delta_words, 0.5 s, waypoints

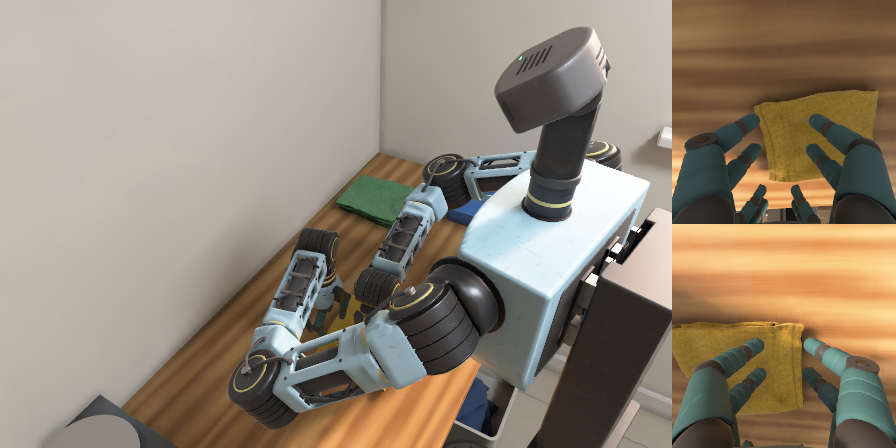R 54 907 662, 3 100 5, -53 6 -85, 40, tips 18 -28 131, 19 28 131, -19 28 131, -19 -28 131. L -57 883 749, 2 100 1, 58 -2 82, 50, tips 19 34 131, 19 -33 131, -19 -34 131, -19 33 131. Base. Camera 987, -3 63 77, 100 4 0

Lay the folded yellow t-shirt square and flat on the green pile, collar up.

R right 18 up 24 away 35 tipaway 0 open 1t500500500i500500500m500501500r500499500 L left 1 up 11 away 5 open 1t500500500i500499500m500499500r500501500 B500500500
